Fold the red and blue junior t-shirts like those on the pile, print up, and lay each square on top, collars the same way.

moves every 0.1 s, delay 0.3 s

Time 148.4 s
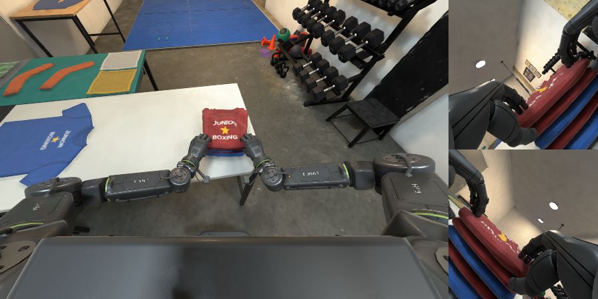C557 R519632340475571566475429566033t513517604i518562605m503562605r490563602l476564592e602584284 L481632339523571567477570433032t512483605i518438606m503438605r490438602l477436592e396597273 E500557

Rt500497500i500503500m500503500r500503500l500503500 Lt501503500i500497500m500497500r500497500l500497500
hold
Lt500503500
hold
R500499497 L499499496
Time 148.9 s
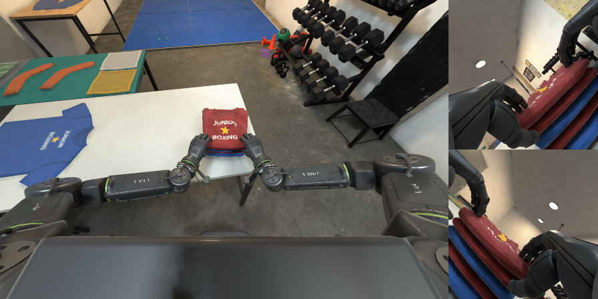C557 R519632340475571566475429566042t513512604i518567605m503567605r490567602l477569592e602584284 L481632339523571567477570433041t513488605i518434605m503434605r489433602l477431592e396597273 E500557

R500499494 L500499493
R500499490 L500499490
R501498487 L500498488
R501497485499500500500 L500497486
R502496485e505496497 L500496484499500501500
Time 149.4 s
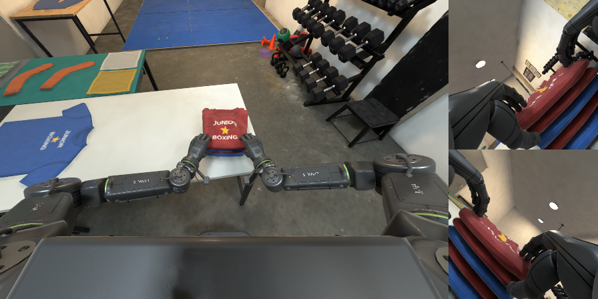C557 R519632339475571566475429566043t513511604i518567605m503567605r490568602l477569592e603584283 L481632338523571567477570433044t513489605i518433605m503433605r489432602l477430592e395597272 E500557

R502495485498500499500 L499495484
R501493485498499499500 L498494485498500501500
R501492487497500499500 L497493488497500501500
R502491489497500498500 L497491490497500501500
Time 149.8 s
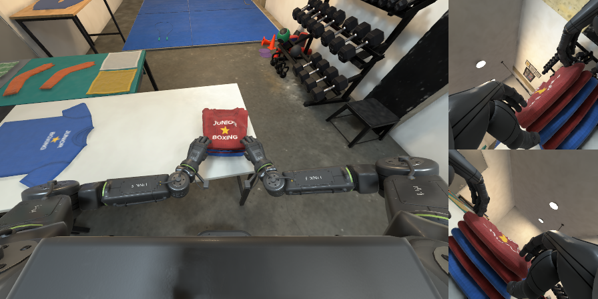C557 R519632334475571566475430567043t513511604i518567605m503567605r490568602l477569592e604584282 L481632334523571566477570432044t513489605i518433605m503433605r489432602l477430592e394597270 E500557

R503490492495501498500 L496489493496499501500
R504488494494501498500 L495487495494499502500
R504486495492502497500 L494485496492498503500
R505484496491503497500 L494484497490498503500
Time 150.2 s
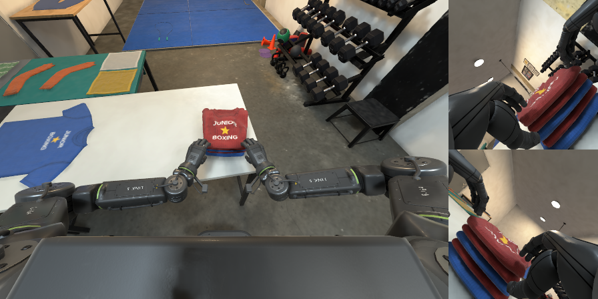C557 R520629330476574563474433569043t513511604i518567605m503567605r490568602l477569592e606582281 L480630330522574564476568430044t513489605i518433605m503433605r489432602l477430592e392595269 E500557

R506483496490503496500 L494483497489497503500
R507482497489503496500 L494483497489496503500e497485512
R507483499489503496500 L494483498489496504500
R507483500489504496500 L494484498489496504500
